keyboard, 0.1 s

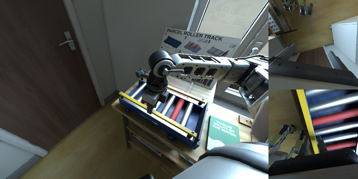R 76 351 254, 0 100 0, 59 0 81, 28. L -428 108 84, 0 100 0, -92 0 -39, 110. Base. Head -23 44. Camera 447, 0 69 72, 100 0 0

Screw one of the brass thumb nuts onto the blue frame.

R> d11 r6 w4
